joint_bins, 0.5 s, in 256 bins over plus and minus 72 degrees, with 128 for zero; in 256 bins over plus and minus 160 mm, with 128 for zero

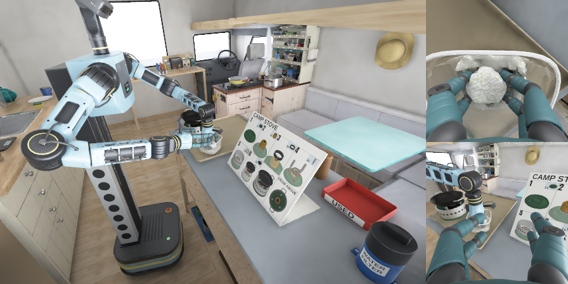R joints -52 56 19 128 134 -22 0, 401 -231 219, 68 68 -26, 71 -71 0, 74, tips 18 -27 131, 19 63 131, -19 63 131, -19 -27 131. L joints 54 1 -81 58 55 -78 107, 476 -22 26, 0 0 -100, -65 -76 0, 40, tips 19 10 131, 19 -46 131, -19 -45 131, -19 10 131. Torso joints 813. Base. Camera 348 -1009 637, 13 85 -51, 98 -19 -6

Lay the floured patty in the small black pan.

128 128 128 128 128 128 128 169 128 128 128 128 128 128 128 128 128 128 128 128 128 128 128 128 128 128 128 85 128 128 128 128 128 128 128 127 128 128 128 128 128 128 128 128
